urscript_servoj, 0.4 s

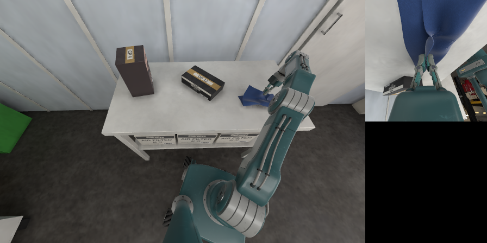R joints 12 65 38 7 95 48, 655 -113 56, -26 19 -95, -86 -50 14, 2. Base. Camera 4 177 625, 45 17 -88, 35 -94 0
servoj([0.2159, 1.1338, 0.6578, 0.1273, 1.6526, 0.8388])
rq_move(248)
set_base([0.000, 0.000, 0.0000])

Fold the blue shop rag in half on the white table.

servoj([0.2095, 1.1763, 0.5615, 0.1013, 1.7936, 0.7376])
rq_move(255)
set_base([0.000, 0.000, -0.0001])
